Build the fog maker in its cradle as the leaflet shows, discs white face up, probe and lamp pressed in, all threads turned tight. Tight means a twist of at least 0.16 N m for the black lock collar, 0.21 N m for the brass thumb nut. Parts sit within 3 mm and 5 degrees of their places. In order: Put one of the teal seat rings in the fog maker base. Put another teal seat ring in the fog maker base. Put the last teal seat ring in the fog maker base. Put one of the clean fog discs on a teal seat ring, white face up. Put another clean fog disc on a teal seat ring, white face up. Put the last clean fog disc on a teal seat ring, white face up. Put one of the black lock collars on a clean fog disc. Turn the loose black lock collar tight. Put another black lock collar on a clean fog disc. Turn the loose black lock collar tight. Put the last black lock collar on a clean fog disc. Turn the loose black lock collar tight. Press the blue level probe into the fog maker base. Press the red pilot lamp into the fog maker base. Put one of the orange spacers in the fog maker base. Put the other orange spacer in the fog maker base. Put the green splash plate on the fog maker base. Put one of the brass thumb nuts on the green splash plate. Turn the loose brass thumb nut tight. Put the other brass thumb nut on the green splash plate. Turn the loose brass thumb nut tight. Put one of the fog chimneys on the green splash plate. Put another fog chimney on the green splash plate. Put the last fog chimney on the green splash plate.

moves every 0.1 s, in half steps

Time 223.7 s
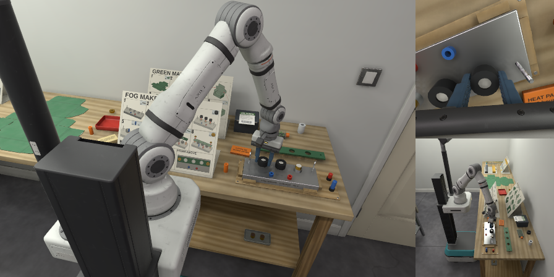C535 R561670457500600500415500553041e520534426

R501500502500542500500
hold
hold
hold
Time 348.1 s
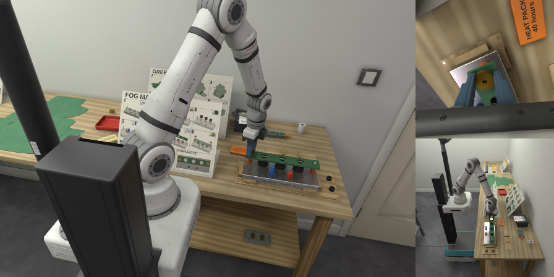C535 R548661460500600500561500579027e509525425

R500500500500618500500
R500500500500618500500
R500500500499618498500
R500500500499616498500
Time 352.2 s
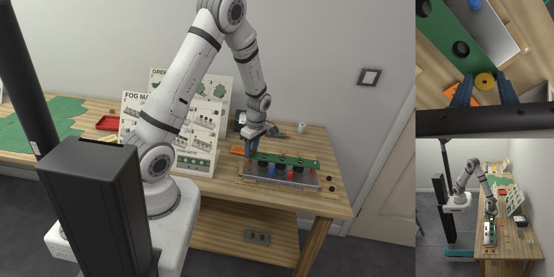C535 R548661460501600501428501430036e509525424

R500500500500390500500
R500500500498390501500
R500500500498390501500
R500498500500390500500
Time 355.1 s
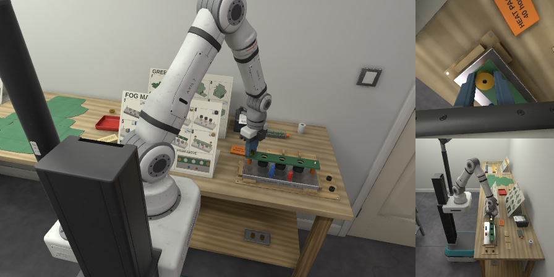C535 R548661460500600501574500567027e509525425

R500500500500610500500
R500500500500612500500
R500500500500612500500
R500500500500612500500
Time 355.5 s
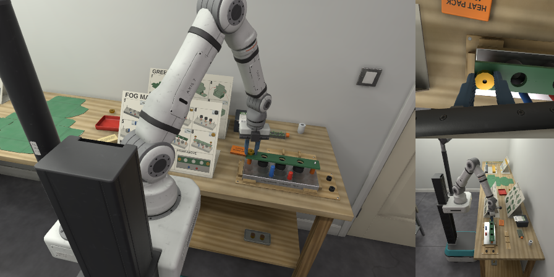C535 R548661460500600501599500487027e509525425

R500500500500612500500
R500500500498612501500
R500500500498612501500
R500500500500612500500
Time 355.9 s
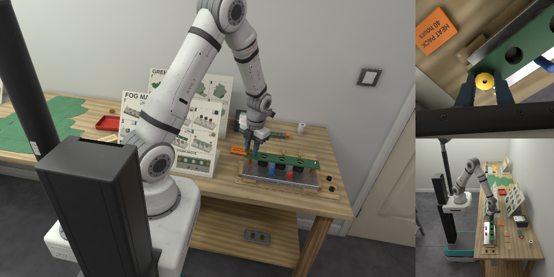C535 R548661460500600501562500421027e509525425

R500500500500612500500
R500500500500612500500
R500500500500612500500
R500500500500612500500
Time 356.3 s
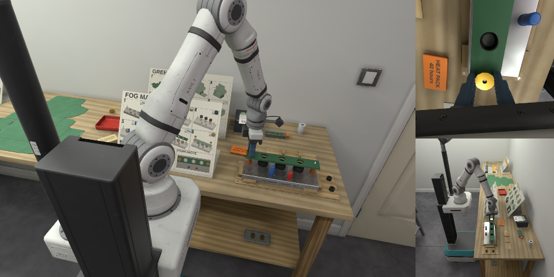C535 R548661460500600501489501401027e509525425

R500500500500612500500
R500500500500612500500
R500500500500612500500
R500500500500612500500
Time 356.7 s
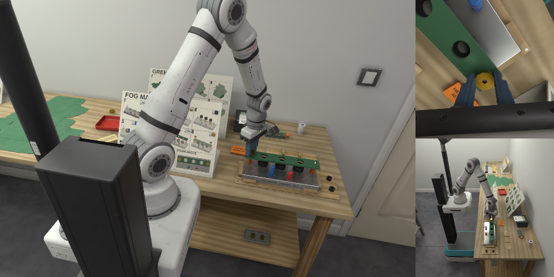C535 R548661460500600501423501437027e509525425

R500500500500614500500
R500500500500604500500
R500500500500586500500
R500500500500558500500
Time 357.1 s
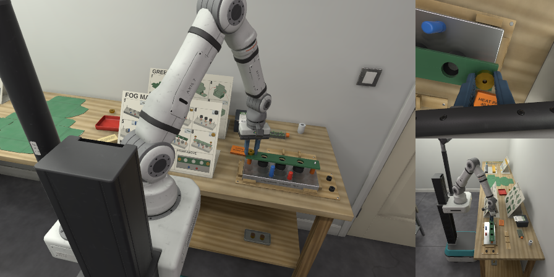C535 R548661460500600501400500490027e509525425

R500500500500532500500
hold
hold
R500500500500502500510
R500500500500502500509
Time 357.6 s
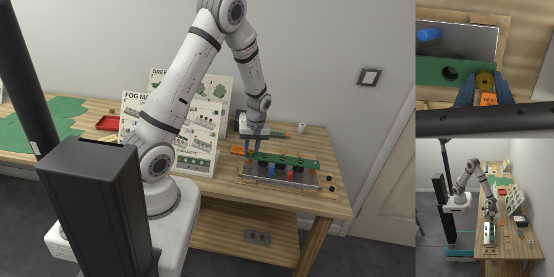C535 R548661460500600501400500503028e509525425

hold
hold
R500498500
R500486500
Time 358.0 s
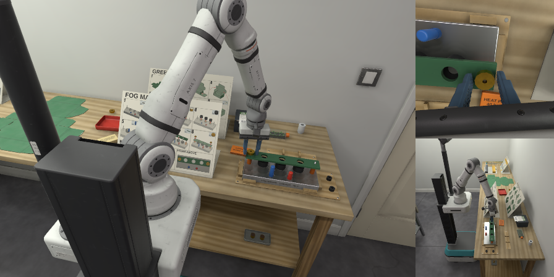C535 R548661460500600501400500504037e509525425

R499468502500500500512
R497438518500494500500
R493416540501488502500
R484410567502476501500
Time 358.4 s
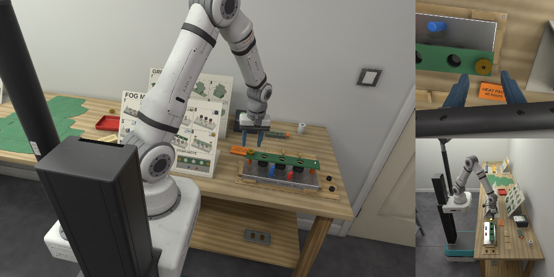C535 R547650464500600501400500500049e503521421

R474418589504468501500
R461430603504458501500
R452440609505454503500
R442454608507448502500
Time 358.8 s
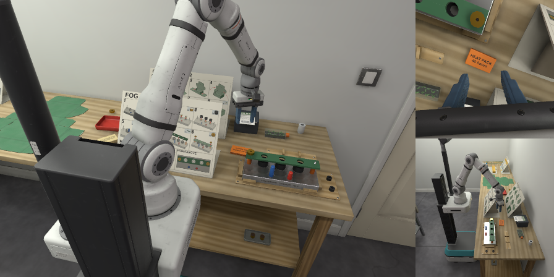C535 R540635483499600503404500474049e495519424

R430464605509444502500
R413474596508440500500
R400484587510438499500
R391496575512436499500
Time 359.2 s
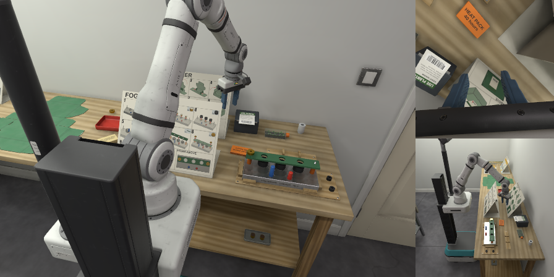C535 R526630501497600507419502442049e488519430

R386504566512434499500
R382510559512434497500
R378514554512436497500
R376518548513436494500
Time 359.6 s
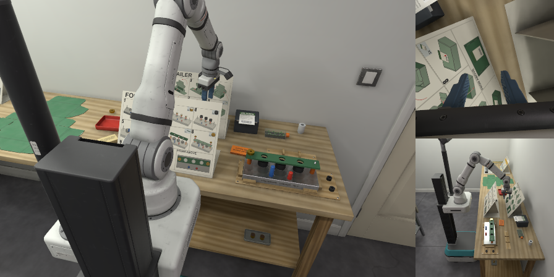C535 R499631515495599513458510410049e480520434

R375520544513436494500
R375522542512436492500
R375522544512436492500
R376522546514436492500
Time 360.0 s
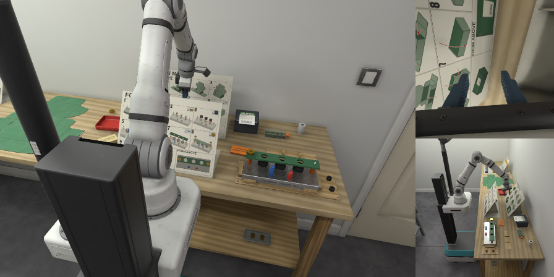C535 R474635524493598519502519402049e470522439

R376520546514436492500
R376520548514436490500
R379520549515436487500
R379522551515436487500
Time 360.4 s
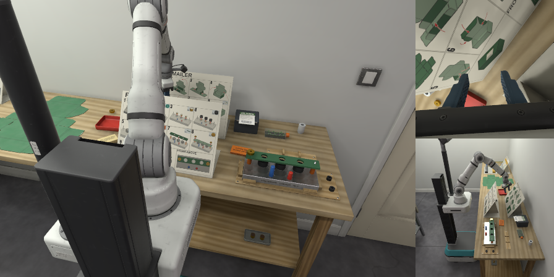C535 R449639533491597524546526415049e460526446

R380522553515436487500
R381522557515438485500
R382524559516438485500
R384526558516440485500
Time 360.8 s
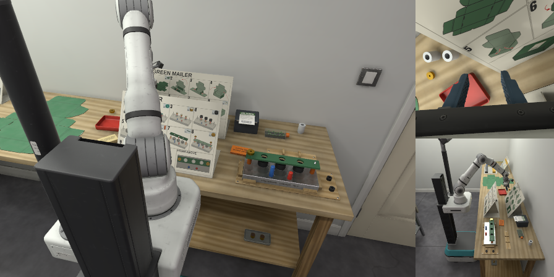C535 R425644544489595530580526446049e449534453

R386530560516442483500
R386532560516444483500
R387536562514446483500
R389538561514448483500
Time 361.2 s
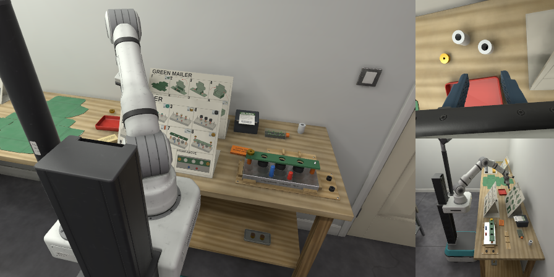C535 R402650556488593535597519484049e436547462

R391542563513450482500
R397548561513452482500
R404552557514456483500
R422554547511466487500
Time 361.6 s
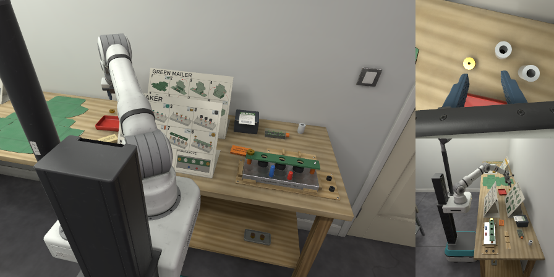C535 R381659568487591538598506518049e425568469

R440550536509474489500
R465542523507484494500
R484530511
R497514505
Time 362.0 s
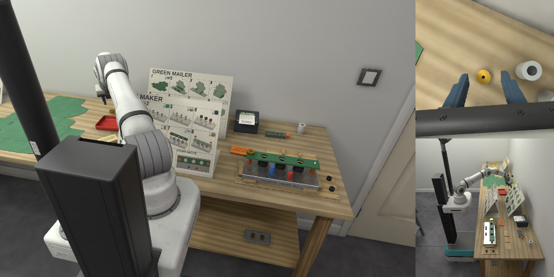C535 R372668573487590541595500531049e420583472

hold
R501500502500500500500
hold
hold
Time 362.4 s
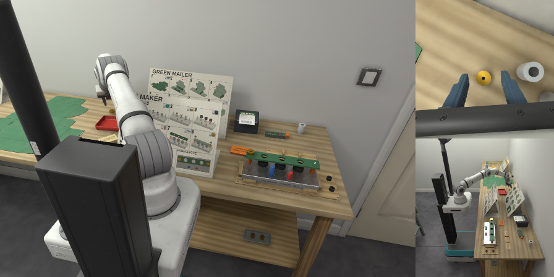C535 R372669573487590541595500531049e420584472

hold
R499512498
R497526497
R495544497
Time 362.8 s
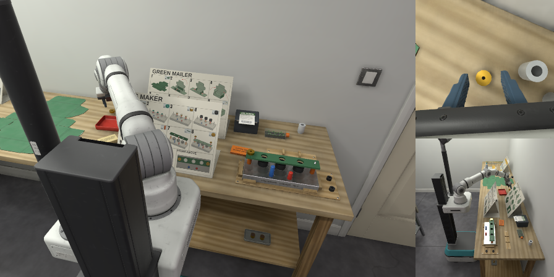C535 R371672573487590541595500531049e419585472

R493550498
R497546497
R498530499
R500514500
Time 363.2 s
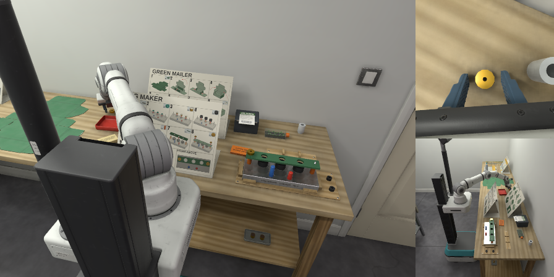C535 R371680573487590541595500531049e418591473

hold
hold
hold
R500498500500500500460
R500500500500500500460
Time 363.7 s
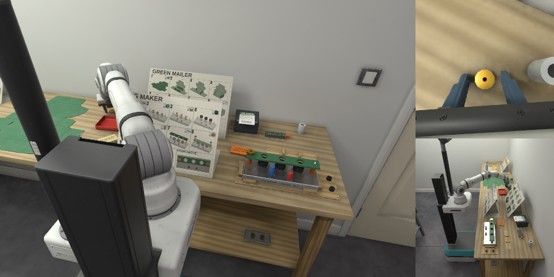C535 R371680573487590541595500531046e418592473

R500500500500500500460
R499500498500500500463
hold
hold
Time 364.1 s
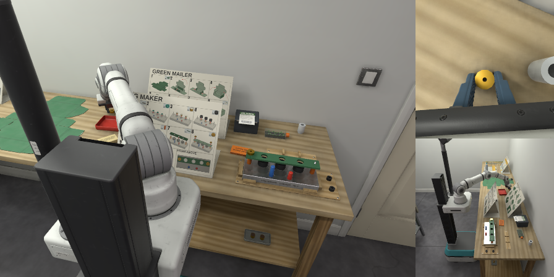C535 R371681573487590541595500531029e418592473

R500496500
R502484499
R506466498
R520438490
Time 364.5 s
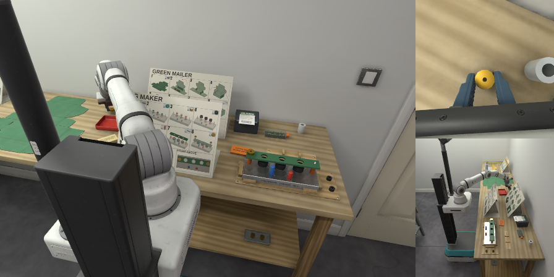C535 R371676573487590541595500531029e419589473

R538418481
R558408471
R574414462498502499500
R583424457
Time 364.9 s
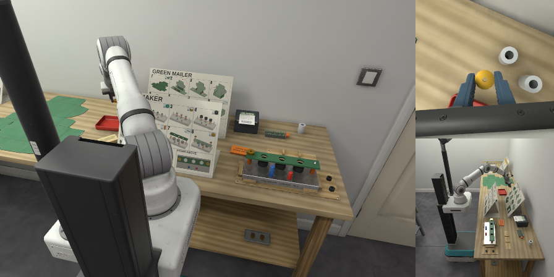C535 R383659567487590541595500530029e425567469

R589430456498502499500
R593436454498502499500
R596442456496504499500
R597448455496504499500
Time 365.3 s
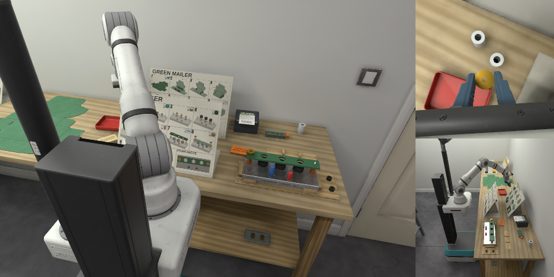C535 R400648559488591540596500529029e435547461

R601450454498506499500
R603454454498506499500
R603458454498506499500
R606462455498506499500
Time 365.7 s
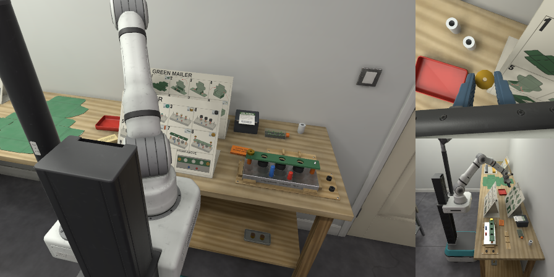C535 R420639550490591539597500525029e446533452

R608466456498508501500
R611468458498510501500
R611474458498510501500
R611478458498510501500
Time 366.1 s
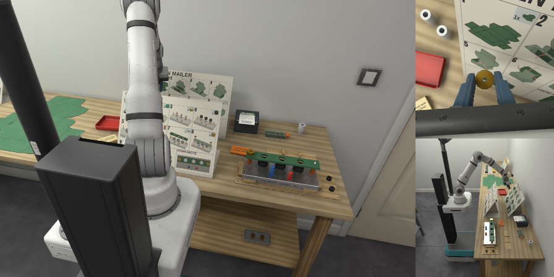C535 R442633541492592539598501519029e457524443

R611482458498510501500
R613484457498512501500
R613486457498512501500
R613490457498512501500
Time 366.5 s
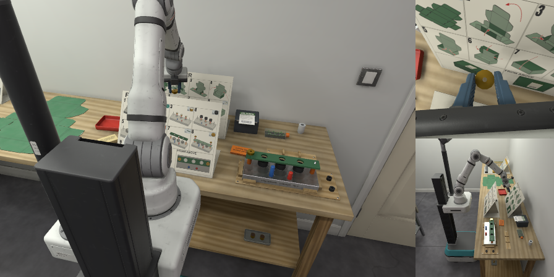C535 R467629532494592539599502511029e466519436

R613494457498512501500
R613498457498514501500
R612498455500514500500
R611500453500512500500
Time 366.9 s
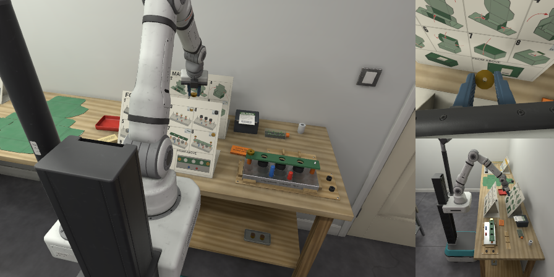C535 R490629523497592539600503502029e474517430

R611504451500512500500
R611506451498512501500
R608508450500512500500
R608508448500512500500
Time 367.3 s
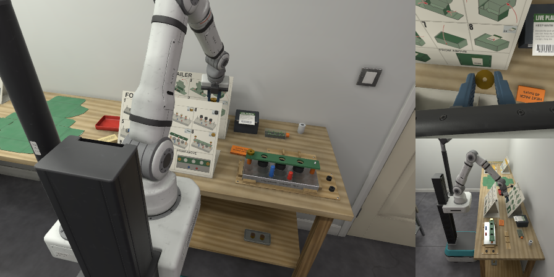C535 R512630513499592539600503494029e482516426

R607510446500512500500
R607512444500510500500
R604514443500508500500
R604514441500508500500
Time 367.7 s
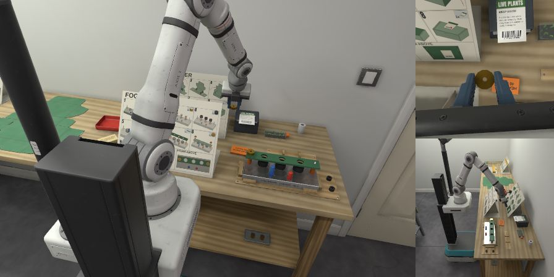C535 R534633502501592539599504487029e491517423

R604516441500508500500
R603516439499508498500
R601518438501508498500
R598520434
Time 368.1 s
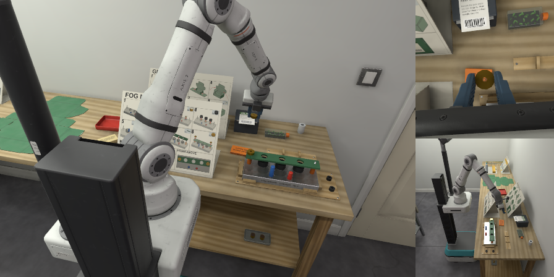C535 R554636490504592540598504482029e501519420

R597520433501504498500
R597520433499504498500
R597520431501504498500
R594522429
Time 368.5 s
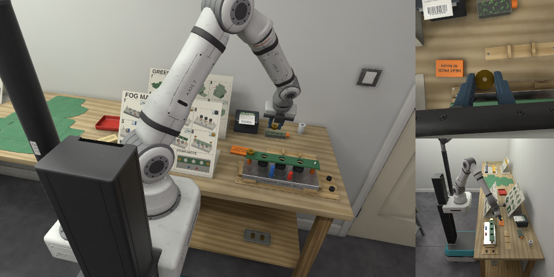C535 R574640476506591540598503480029e512523416

R594524429501502498500
R592526428
R592528428501502498500
R591530426501502496500
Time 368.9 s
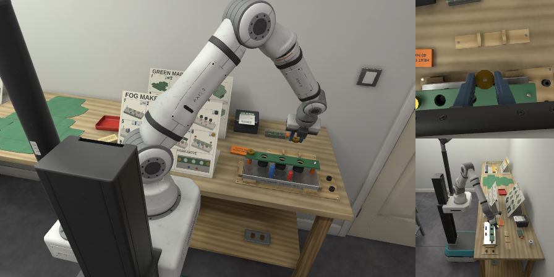C535 R590645463507591541598502479029e524529411

R588532429
R577534436501500496500
R564534448
R542532465
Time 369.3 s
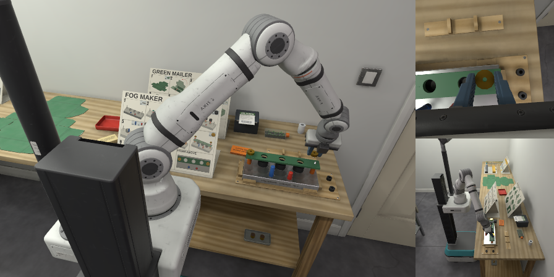C535 R608653449509591542598500479029e534537405

R522524481
R506514492
hold
hold
hold
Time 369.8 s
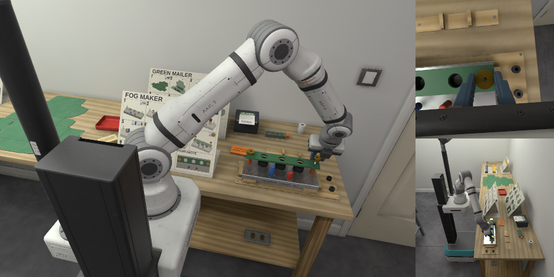C535 R609655448509591541598500479029e537540405

R500504500
R500510500
R500514500
R500512500
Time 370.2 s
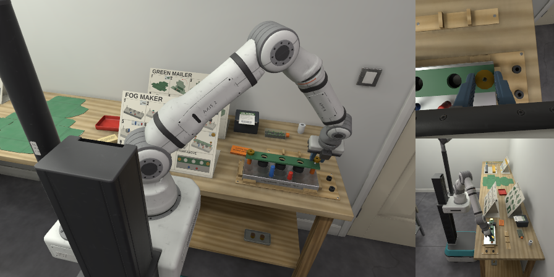C535 R609657448509591541598500479029e538541405

R500510500
R500508500
R500506500
hold
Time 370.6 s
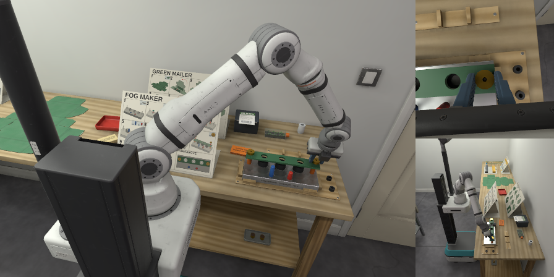C535 R609659448509591541598500479028e539542405

hold
R500502500500500500510
R500502500500500500508
hold
hold
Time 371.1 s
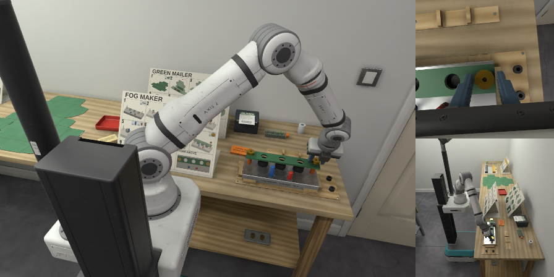C535 R609659448509591541598500479036e539542405

R500500500494480500500
R498502501482446501500
R500502500473418499500
R499502498470410496500
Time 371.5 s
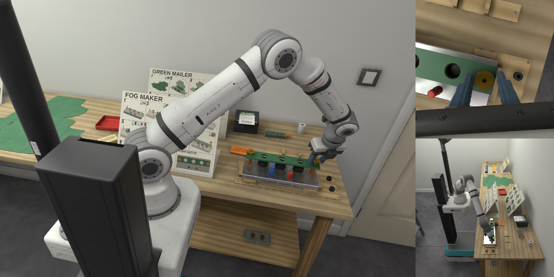C535 R609659448495595530598499519036e541546407

R501502496470408490500
R499500498471408485500
R501502498474408481500
R502500499477408478500
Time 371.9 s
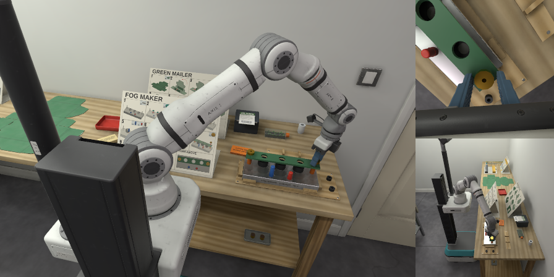C535 R609660448493599509573499568036e541549414

R499500498484420482500
R500498500493442490500
R500500500499466496464
hold
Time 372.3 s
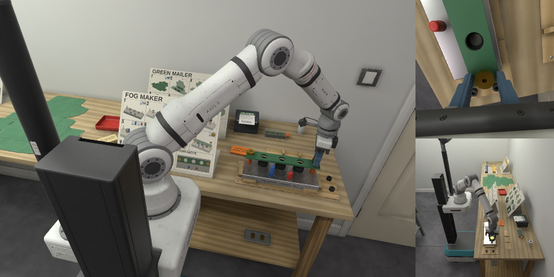C535 R609660447500600501536499593036e539548417

hold
hold
hold
hold
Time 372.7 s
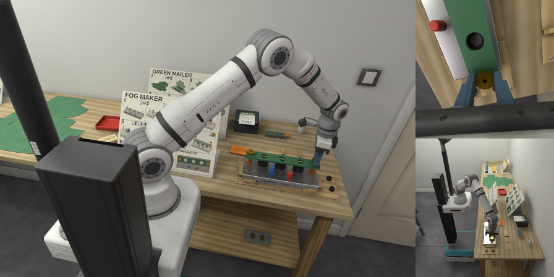C535 R609660447500600501536499593027e539548417

R500500500500522500500
R500500500500564500500
R500500500500598500500
R500500500500612500500
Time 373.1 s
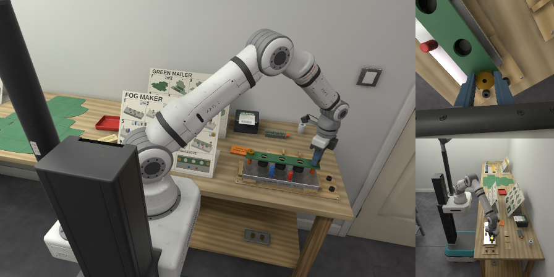C535 R609660447500600501574499567027e539548417

R500500500500614500500
R500500500500614500500
R500500500500612500500
R501500502500612500500
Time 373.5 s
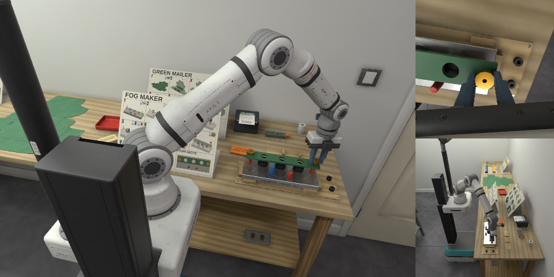C535 R609660447501600501600500495027e539547417

R502500501500614500500
R502500501500614500500
R502500501500612500500
R502500501500612500500
